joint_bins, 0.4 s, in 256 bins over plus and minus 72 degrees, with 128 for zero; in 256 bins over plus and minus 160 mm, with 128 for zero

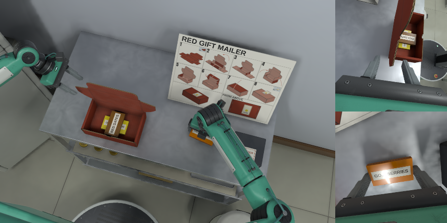R joints 54 41 -70 92 64 -86 54, 596 -242 18, -1 0 -100, -12 -99 0, 99. L joints 51 56 -52 99 100 -75 -54, 584 257 170, 2 -60 -80, -100 -6 2, 52. Torso joints 680. Base. Camera 205 -214 1263, 33 10 -94, 31 -95 1

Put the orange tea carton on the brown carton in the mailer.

128 128 128 128 128 128 128 225 129 127 124 128 127 132 128 103 127 128 128 128
